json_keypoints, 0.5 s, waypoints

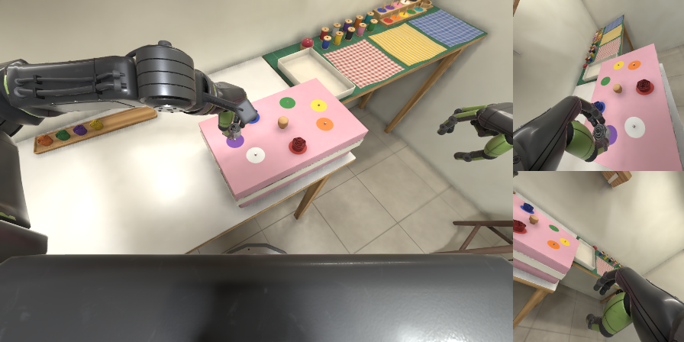R 342 -420 218, 26 1 -96, 93 25 26, 43, tips 15 18 124, 24 76 125, 6 76 125, -10 40 66, -21 39 59. L 394 48 203, 0 -1 -100, -90 44 -1, 25, tips 16 -27 124, 24 -65 125, 6 -69 125, -10 -44 55, -22 -42 51. Base. Head 0 62. Camera 85 -2 572, 47 0 -88, 0 -100 0
{"right": {"points": [310.6, -421.3, 333.4, 312.9, -427.8, 209.5, 371.7, -411.7, 225.8], "thumb": [14.7, 18.0, 123.8], "index": [24.0, 76.0, 125.0], "middle": [6.1, 76.0, 125.0], "ring": [-10.0, 40.4, 66.1], "little": [-21.1, 39.5, 59.3]}, "left": {"points": [393.7, 48.9, 323.5, 373.8, 58.0, 203.3, 414.5, 37.9, 203.6], "thumb": [15.6, -26.7, 124.0], "index": [24.3, -65.3, 125.3], "middle": [5.9, -68.8, 125.1], "ring": [-10.2, -43.6, 55.5], "little": [-22.2, -42.2, 50.9]}, "base": [0.0, 0.0, 0.000], "head": [-0.002, 1.080]}

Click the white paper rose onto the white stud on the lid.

{"right": {"points": [310.3, -420.9, 333.8, 312.6, -427.6, 209.9, 371.6, -411.5, 226.3], "thumb": [14.8, 17.7, 123.8], "index": [24.0, 76.1, 125.0], "middle": [6.0, 76.0, 125.0], "ring": [-10.1, 40.4, 66.2], "little": [-20.8, 39.5, 59.3]}, "left": {"points": [376.2, 9.4, 309.7, 363.6, 15.8, 189.6, 389.6, 1.0, 189.8], "thumb": [17.9, -50.8, 116.0], "index": [21.7, -54.2, 121.3], "middle": [6.0, -54.7, 120.0], "ring": [-10.3, -43.9, 55.1], "little": [-21.8, -42.2, 50.9]}, "base": [0.1, -0.1, 0.000]}
